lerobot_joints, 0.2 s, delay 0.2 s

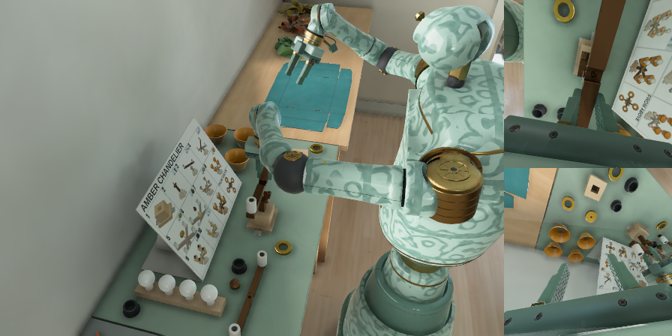R joints 43 59 -9 107 124 -122 27, 482 -366 324, 35 33 -88, -68 73 1, 62. L joints 89 1 -96 69 115 -99 10, 500 -35 165, 1 2 -100, 100 1 1, 23. Torso joints 358. Base. Camera 247 920 1047, 22 -72 -66, -96 -27 -3
{"right_j1.pos": 43.5, "right_j2.pos": 59.0, "right_j3.pos": -9.3, "right_j4.pos": 107.0, "right_j5.pos": 123.8, "right_j6.pos": -122.2, "right_j7.pos": 27.3, "right_grip.pos": 57, "left_j1.pos": 89.0, "left_j2.pos": 0.7, "left_j3.pos": -96.0, "left_j4.pos": 68.6, "left_j5.pos": 115.3, "left_j6.pos": -99.2, "left_j7.pos": 9.6, "left_grip.pos": 21, "t1.pos": 358.0, "forward.pos": 0.0, "left.pos": 0.0, "turn_left.pos": 0.0}

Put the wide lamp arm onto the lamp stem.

{"right_j1.pos": 43.4, "right_j2.pos": 59.1, "right_j3.pos": -9.3, "right_j4.pos": 107.0, "right_j5.pos": 123.8, "right_j6.pos": -122.2, "right_j7.pos": 27.3, "right_grip.pos": 57, "left_j1.pos": 87.9, "left_j2.pos": 0.7, "left_j3.pos": -96.4, "left_j4.pos": 68.4, "left_j5.pos": 114.1, "left_j6.pos": -98.3, "left_j7.pos": 9.2, "left_grip.pos": 0, "t1.pos": 358.1, "forward.pos": 0.0, "left.pos": 0.0, "turn_left.pos": 0.0}
